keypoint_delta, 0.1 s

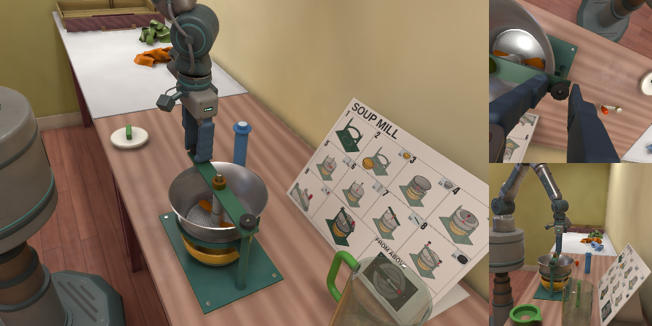R -78 441 642, -3 100 5, -53 -6 85, 39. Camera 1413, 5 60 80, 100 -8 0

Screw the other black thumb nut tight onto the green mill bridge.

R496500497516499516474499472
